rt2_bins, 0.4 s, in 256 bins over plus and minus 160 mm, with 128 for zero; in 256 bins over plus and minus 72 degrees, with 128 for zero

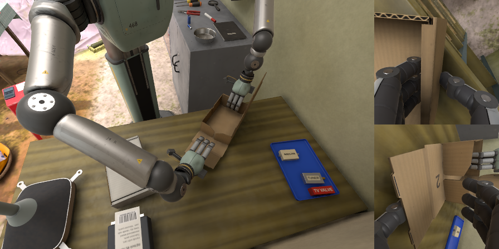R 578 -109 72, -21 82 -53, -12 52 85, 70, tips 0 -45 145, 23 43 147, 0 43 147, -23 43 147. L 498 212 26, 6 -28 -96, -23 93 -29, 3, tips 0 11 143, 23 -10 145, 0 -10 146, -23 -10 146. Base. Camera 732 -359 674, -40 40 -82, 69 73 2

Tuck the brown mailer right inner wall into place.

0 128 129 128 128 128 128 113 128 128 128 128 128 128 128 128 128 128 128 128 128 127 128 134 130 128 255 128 128 128 128 128 128 128 128 128 128 128 128 128 128 128
